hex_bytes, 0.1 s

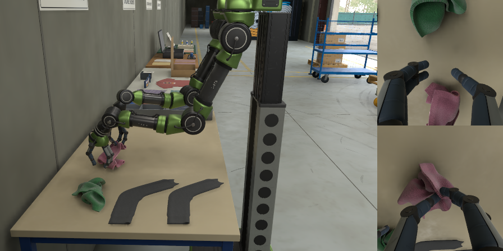R -351 637 1586, 4 100 4, 77 -5 63, 8, tips 0 -7 146, 12 7 147, -12 29 147. L -385 662 1394, 0 100 0, -97 0 25, 43, tips 0 31 145, 12 -30 146, -12 -30 146. Base. Camera 1556, 1 32 95, 100 -2 0

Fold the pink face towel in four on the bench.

800800800800800800FFF8008008008008008008008008007E37FB8017DE7EA800B8E8007CD7F3800833800800826800800800800
